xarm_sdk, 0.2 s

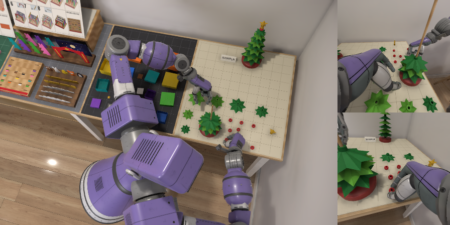R 463 92 15, -23 39 -89, 86 51 0, 6, tips 16 29 125, 16 58 127, 6 44 74, -10 40 66. L 391 281 103, -19 -52 -83, -94 33 1, 21, tips 15 -22 125, 16 -72 125, 7 -44 69, -10 -40 63. Base. Camera 191 -259 1437, 2 37 -93, 96 -25 -8
right.set_servo_cartesian([463.2, 92.1, 15.1, 180.0, -27.2, 120.8])
right.set_gripper_position(56)
right.move_thumb(15.6, 29.3, 124.7)
right.move_index(16.1, 57.6, 126.5)
right.move_middle(5.7, 43.6, 74.2)
right.move_ring(-10.0, 40.3, 66.0)
left.set_servo_cartesian([391.1, 280.7, 103.2, 179.6, -33.8, -109.1])
left.set_gripper_position(187)
left.move_thumb(15.4, -21.8, 124.6)
left.move_index(15.5, -72.0, 125.5)
left.move_middle(6.6, -43.9, 68.7)
left.move_ring(-9.9, -39.8, 62.8)
base.move(0.0, 0.0, 0.0)

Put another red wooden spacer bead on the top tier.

right.set_servo_cartesian([463.2, 92.1, 14.3, 179.9, -27.2, 120.8])
right.set_gripper_position(0)
right.move_thumb(15.6, 37.3, 123.7)
right.move_index(17.1, 51.6, 124.5)
right.move_middle(6.7, 43.6, 71.3)
right.move_ring(-10.0, 40.3, 63.1)
left.set_servo_cartesian([381.8, 323.3, 75.4, 180.1, -35.0, -109.5])
left.set_gripper_position(193)
left.move_thumb(15.5, -21.2, 124.7)
left.move_index(15.5, -72.4, 125.5)
left.move_middle(6.6, -43.8, 74.0)
left.move_ring(-9.9, -40.2, 66.0)
base.move(-0.1, 0.0, 0.0)
